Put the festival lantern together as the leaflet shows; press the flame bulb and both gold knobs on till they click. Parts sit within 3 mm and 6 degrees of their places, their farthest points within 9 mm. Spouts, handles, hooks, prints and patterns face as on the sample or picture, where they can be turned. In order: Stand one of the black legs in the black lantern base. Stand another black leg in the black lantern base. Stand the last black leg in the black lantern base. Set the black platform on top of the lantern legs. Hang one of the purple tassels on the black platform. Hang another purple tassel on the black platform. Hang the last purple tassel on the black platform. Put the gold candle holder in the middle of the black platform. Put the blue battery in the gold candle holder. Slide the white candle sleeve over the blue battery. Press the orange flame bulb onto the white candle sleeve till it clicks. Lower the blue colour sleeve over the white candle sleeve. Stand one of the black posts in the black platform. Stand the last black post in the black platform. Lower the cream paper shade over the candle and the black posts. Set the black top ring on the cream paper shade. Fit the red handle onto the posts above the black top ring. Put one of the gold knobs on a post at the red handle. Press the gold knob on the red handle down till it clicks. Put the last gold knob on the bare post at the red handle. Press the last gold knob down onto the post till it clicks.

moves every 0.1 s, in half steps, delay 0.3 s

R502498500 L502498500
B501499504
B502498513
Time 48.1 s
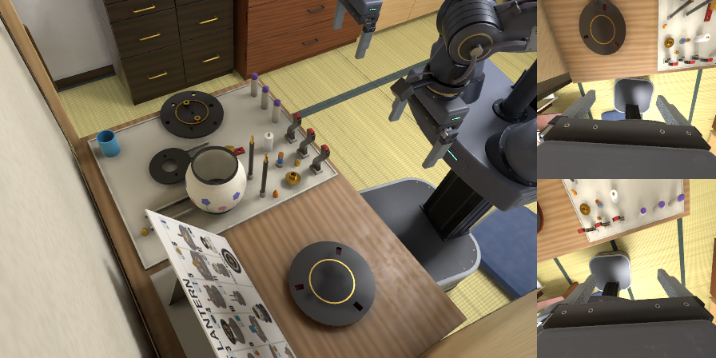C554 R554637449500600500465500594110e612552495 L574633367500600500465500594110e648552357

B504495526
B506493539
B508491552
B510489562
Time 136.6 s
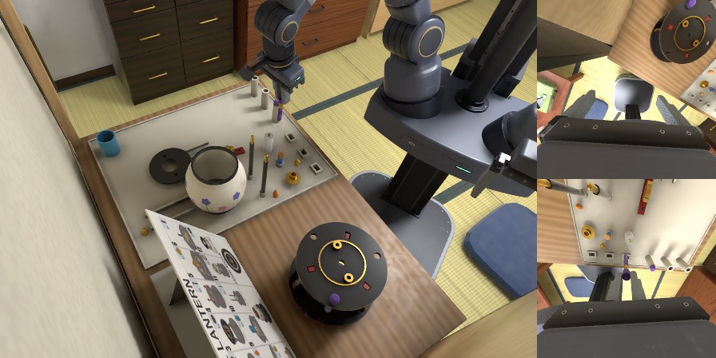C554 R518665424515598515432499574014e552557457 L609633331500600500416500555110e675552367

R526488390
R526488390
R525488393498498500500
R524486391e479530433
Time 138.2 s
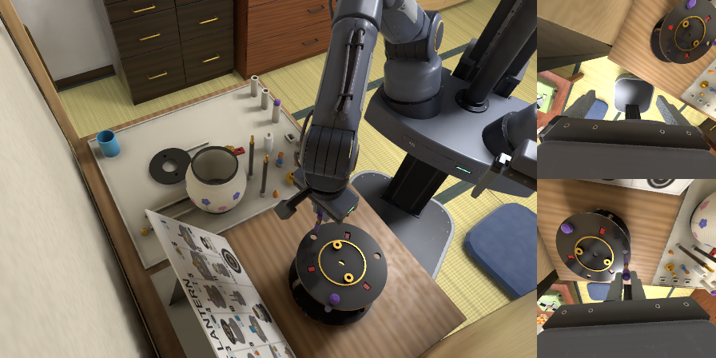C554 R536661342515598515431500573014e544579406 L609633330500600500416500555110e676552367

hold
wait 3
R501498504
hold
hold
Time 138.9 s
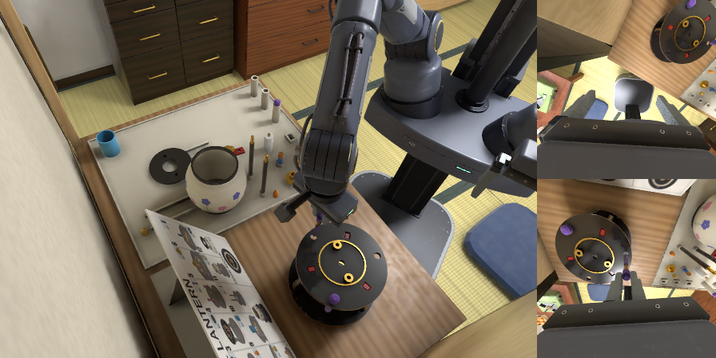C554 R536663342515598514431500573014e544580406 L609633331500600500416500555110e676552367

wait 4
R502504502
R502510500
R500512500
R500510502
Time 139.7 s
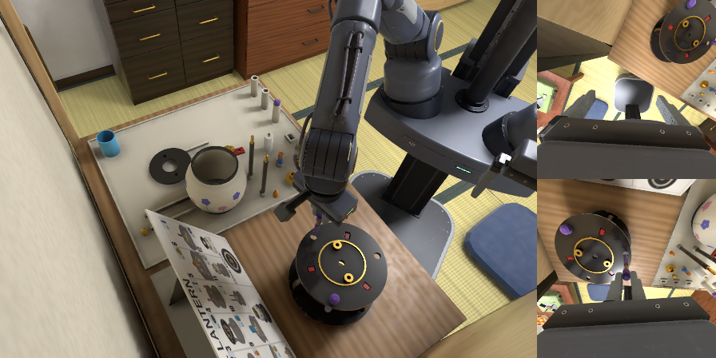C554 R536663342515598514431500573014e544580406 L609633331500600500416500555110e676552367

R502510502
R502510502
hold
hold
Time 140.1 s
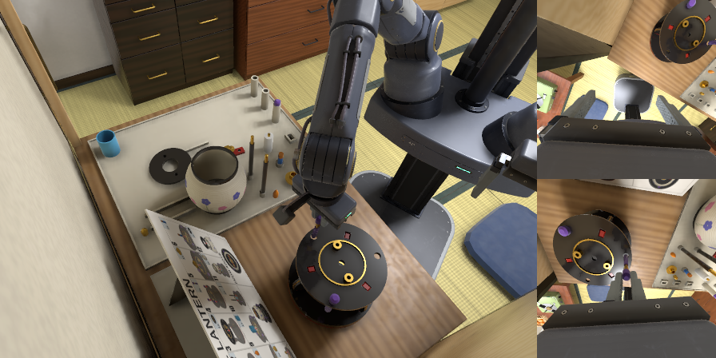C554 R536665342515598514431500573014e543581405 L609633331500600500416500555110e676552367

hold
R500508502
R500522502
R500538502
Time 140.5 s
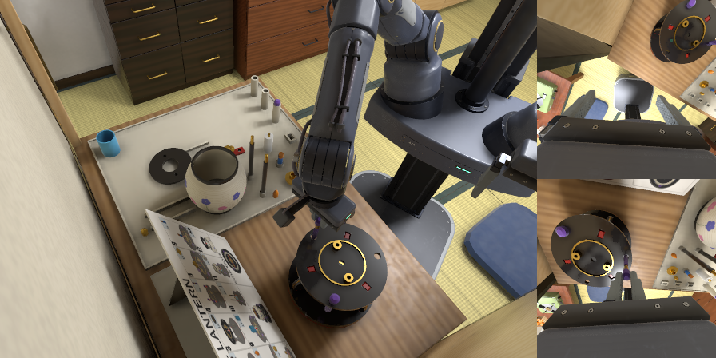C554 R536666342515598514431500573014e543581405 L609633331500600500416500555110e676552367

R502548502
R502552502
R500550502
R500538502
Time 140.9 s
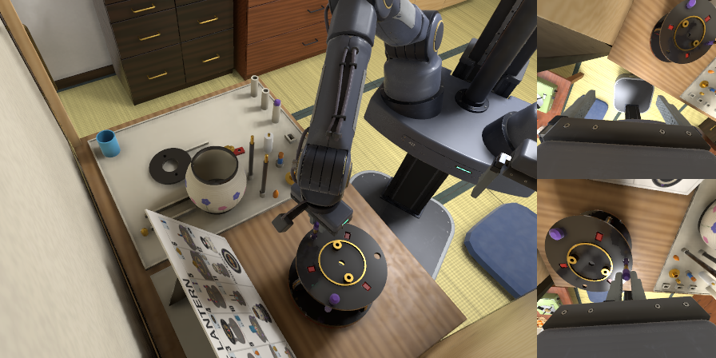C554 R535672342515598515431500573014e542583404 L609633331500600500416500555110e676552367

R502524502
R502510500
hold
hold
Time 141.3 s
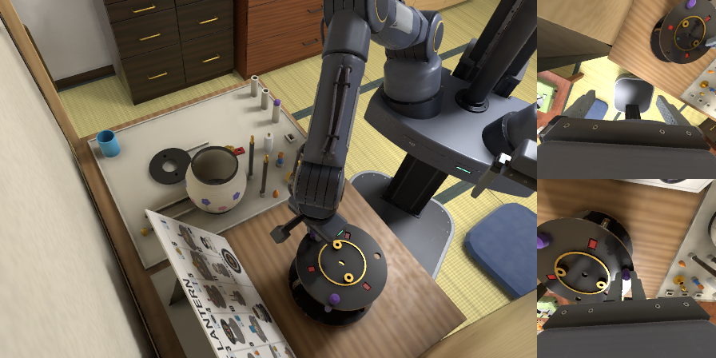C554 R536682342515598515431500573014e541587401 L609633331500600500416500555110e676552367

R500498502498502500513
hold
R500498502500500500500
hold
hold
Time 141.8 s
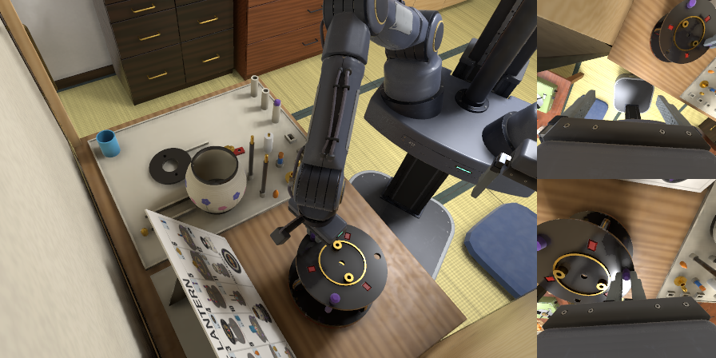C554 R536682342515598514432500573014e541587401 L609633331500600500416500555110e676552367

hold
R502484502
R501466506
R496452527
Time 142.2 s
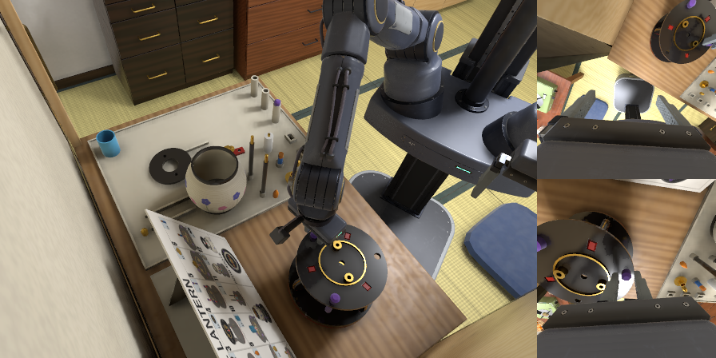C554 R536682342515598514432500573027e541587401 L609633331500600500416500555110e676552367

R493452554500500500510
R489472583
R484494602e484458576
R482506612e485464580
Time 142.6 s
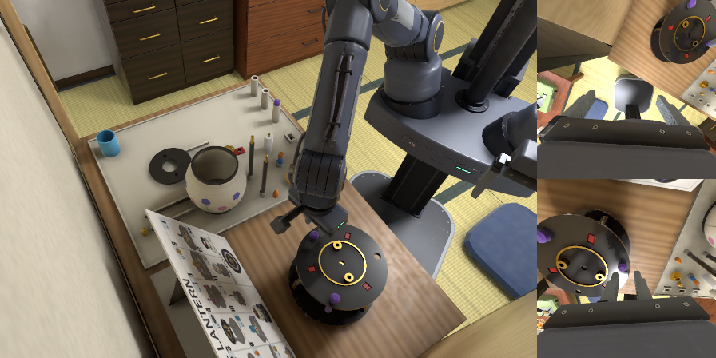C554 R535674347515598514431500573027e541581407 L609633331500600500416500555110e676552367

R484506612500502500500
R486506610
R484508610
R483508608
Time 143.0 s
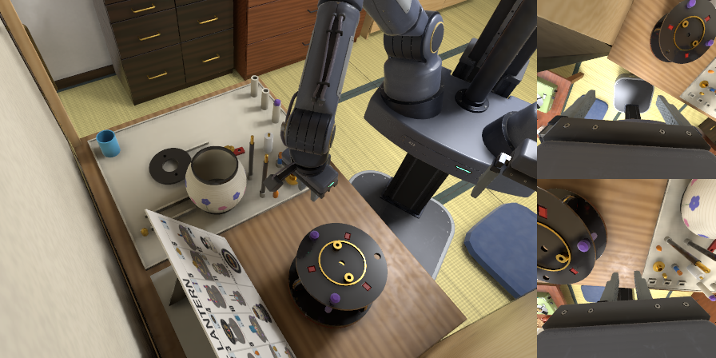C554 R531674369515598514432500573031e539572423 L609633331500600500416500555110e676552367

R483508608
R483506608
R485506608
R486506610
